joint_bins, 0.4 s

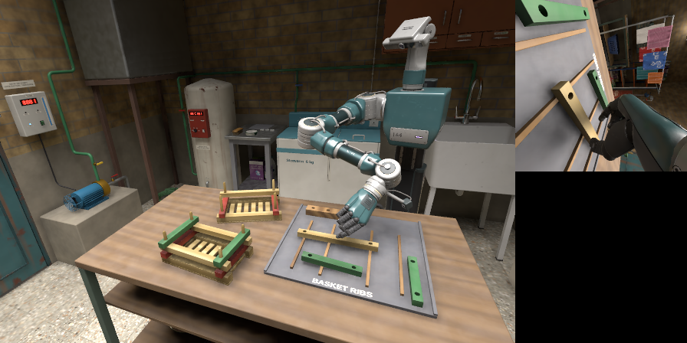R joints 82 19 -101 97 30 -94 55, 592 -38 924, 17 -62 -76, 96 26 0, 21, tips 15 22 124, 16 73 126, 7 43 74, -10 40 66, -22 39 59. Torso joints 707. Base. Camera 1298 237 1427, -71 -60 -38, -62 78 -6

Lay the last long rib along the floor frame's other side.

126 129 127 126 126 131 128 56 128 128 128 128 128 128 128 128 128 128 128 128 128 128 128 128 128 128 128
